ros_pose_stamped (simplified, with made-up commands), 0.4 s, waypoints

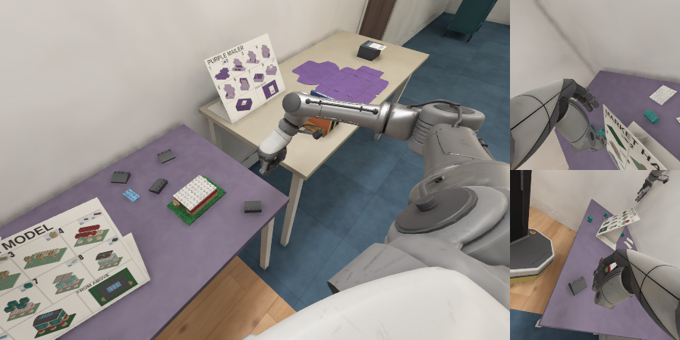R 540 -378 163, 0 0 -100, 0 100 0, 0, tips 25 66 95, 24 59 110, 6 44 69, -10 40 64. L 590 460 329, 0 0 -100, -21 -98 0, 58, tips 13 -14 133, 25 -88 135, 7 -88 135, -11 -43 72. Base. Camera 122 -43 778, 55 -36 -75, -54 -84 0
right_pose: {position: {x: 0.5404, y: -0.3779, z: 0.1634}, orientation: {x: 0.001, y: -1.000, z: -0.001, w: 0.000}}
right_gripper: {position: 0.0000}
right_thumb: {thumb_x: 0.0248, thumb_y: 0.0661, thumb_z: 0.0946}
right_index: {index_x: 0.0240, index_y: 0.0591, index_z: 0.1100}
right_middle: {middle_x: 0.0056, middle_y: 0.0436, middle_z: 0.0690}
right_ring: {ring_x: -0.0105, ring_y: 0.0403, ring_z: 0.0636}
left_pose: {position: {x: 0.5901, y: 0.4602, z: 0.3286}, orientation: {x: -0.994, y: 0.105, z: 0.001, w: 0.002}}
left_gripper: {position: 0.0577}
left_thumb: {thumb_x: 0.0127, thumb_y: -0.0142, thumb_z: 0.1334}
left_index: {index_x: 0.0255, index_y: -0.0879, index_z: 0.1351}
left_middle: {middle_x: 0.0068, middle_y: -0.0883, middle_z: 0.1351}
left_ring: {ring_x: -0.0110, ring_y: -0.0434, ring_z: 0.0717}
base: {forward: 0.0000, left: 0.0000, turn_left: 0.000}

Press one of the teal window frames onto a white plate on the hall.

right_pose: {position: {x: 0.5400, y: -0.3769, z: 0.1640}, orientation: {x: 0.001, y: -1.000, z: -0.001, w: 0.000}}
right_thumb: {thumb_x: 0.0238, thumb_y: 0.0650, thumb_z: 0.1025}
right_index: {index_x: 0.0230, index_y: 0.0506, index_z: 0.0749}
right_middle: {middle_x: 0.0057, middle_y: 0.0435, middle_z: 0.0691}
right_ring: {ring_x: -0.0105, ring_y: 0.0403, ring_z: 0.0635}
left_pose: {position: {x: 0.5361, y: 0.5259, z: 0.3056}, orientation: {x: -0.972, y: 0.233, z: -0.001, w: 0.001}}
left_gripper: {position: 0.0474}
left_thumb: {thumb_x: 0.0137, thumb_y: -0.0192, thumb_z: 0.1334}
left_index: {index_x: 0.0255, index_y: -0.0818, index_z: 0.1351}
left_middle: {middle_x: 0.0068, middle_y: -0.0833, middle_z: 0.1351}
left_ring: {ring_x: -0.0110, ring_y: -0.0434, ring_z: 0.0719}
base: {forward: -0.0001, left: 0.0000, turn_left: 0.000}
